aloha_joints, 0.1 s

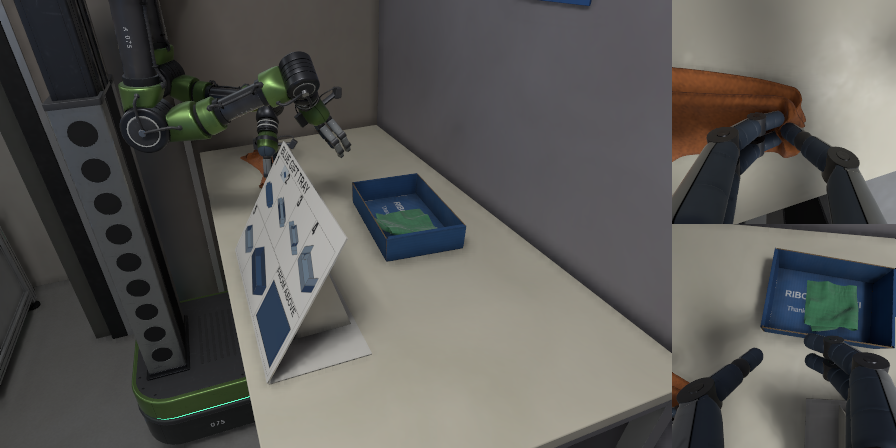R joints 15 -12 123 44 -99 66, 462 -224 201, 50 0 -87, 16 -98 9, 42, tips 0 -30 145, 12 29 147, -12 29 146. L joints -33 -10 97 46 -80 95, 310 -38 42, -4 -11 -99, -38 -92 11, 0, tips 0 5 145, 12 -9 147, -12 -9 146. Torso joints 747. Base. Camera 156 -1223 625, 24 81 -53, 95 -30 -4
[-0.573, -0.168, 1.685, 0.806, -1.395, 1.652, 0.00, 0.000, 0.005, 0.145, 0.012, -0.009, 0.147, -0.012, -0.009, 0.146, 0.254, -0.214, 2.150, 0.766, -1.724, 1.156, 0.33, 0.000, -0.030, 0.145, 0.012, 0.029, 0.147, -0.012, 0.029, 0.146, 0.747, 0.000, 0.000, 0.000]

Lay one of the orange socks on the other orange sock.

[-0.474, -0.181, 1.685, 0.940, -1.444, 1.572, 0.00, 0.000, -0.010, 0.137, 0.012, 0.005, 0.141, -0.012, 0.003, 0.141, 0.254, -0.214, 2.150, 0.766, -1.724, 1.156, 0.34, 0.000, -0.031, 0.146, 0.012, 0.029, 0.147, -0.012, 0.030, 0.147, 0.747, 0.000, 0.000, 0.000]
